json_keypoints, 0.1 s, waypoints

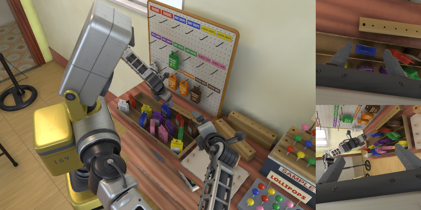R 405 -126 356, 23 85 -47, 26 -52 -81, 110. L 441 264 130, 40 15 -91, 34 -94 0, 69. Base. Camera 62 -569 1002, 26 66 -70, 92 -38 -1
{"right": {"points": [377.1, -227.9, 412.0, 387.7, -91.9, 408.4, 421.6, -159.4, 302.6]}, "left": {"points": [393.4, 246.4, 238.8, 456.1, 222.3, 129.9, 425.7, 305.6, 130.0]}, "base": [0.0, 0.0, 0.000]}

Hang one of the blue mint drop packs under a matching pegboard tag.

{"right": {"points": [376.4, -228.3, 411.8, 387.0, -92.3, 408.3, 420.7, -159.7, 302.4]}, "left": {"points": [394.4, 247.0, 236.9, 457.2, 223.1, 128.0, 426.1, 306.1, 127.9]}, "base": [0.0, 0.1, -0.001]}
